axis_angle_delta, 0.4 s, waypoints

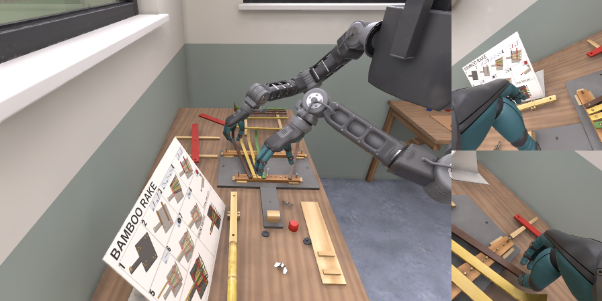R 541 -328 41, 0 0 -100, 99 -10 0, 16, tips 14 31 124, 23 63 125, 6 62 125, -10 40 66. L 548 60 161, 0 0 -100, -100 0 0, 96, tips 15 12 123, 21 -106 124, 4 -106 125, -13 -107 122. Base. Camera 904 669 650, -26 -80 -54, -95 31 0

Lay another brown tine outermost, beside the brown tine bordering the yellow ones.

right position: -0.3 -0.7 3.5; rotation: 0.00 -0.02 1.00 1.8; gripper: 1.7; thumb: 0.1 -0.1 0.0; index: 0.0 0.0 0.0; middle: 0.0 0.1 0.0; ring: 0.0 0.0 -0.1
left position: 0.0 0.0 0.0
base: 0.0 0.0 0.0
